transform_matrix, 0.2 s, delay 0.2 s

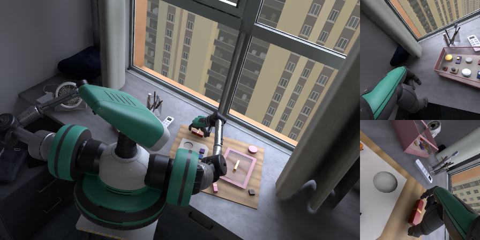R 653 -232 828, 25 -7 -96, 29 96 0, 56, tips 15 -2 125, 15 95 125, 6 44 74, -10 40 66, -21 39 59. L 453 282 1030, 0 -1 -100, -99 -17 0, 23, tips 15 -21 124, 15 -73 126, 7 -44 74, -10 -40 66, -22 -39 60. Base. Camera -625 -201 2046, 74 5 -67, 18 -98 13
right matrix: -0.923 0.289 0.253 0.653 0.279 0.957 -0.073 -0.232 -0.264 0.003 -0.965 0.828; gripper: 0.056; thumb: 0.015 -0.002 0.125; index: 0.015 0.095 0.125; middle: 0.006 0.044 0.074; ring: -0.010 0.040 0.066; little: -0.021 0.039 0.059
left matrix: 0.169 -0.986 -0.001 0.453 -0.986 -0.169 -0.008 0.282 0.008 0.002 -1.000 1.030; gripper: 0.023; thumb: 0.015 -0.021 0.124; index: 0.015 -0.073 0.126; middle: 0.007 -0.044 0.074; ring: -0.010 -0.040 0.066; little: -0.022 -0.039 0.060
base: 0.000 0.000 0.000

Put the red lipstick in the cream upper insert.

right matrix: -0.923 0.289 0.253 0.653 0.280 0.957 -0.073 -0.232 -0.264 0.003 -0.965 0.828; gripper: 0.048; thumb: 0.015 0.003 0.125; index: 0.015 0.086 0.125
left gripper: 0.024; middle: 0.006 -0.044 0.074; ring: -0.010 -0.041 0.065; little: -0.021 -0.039 0.060
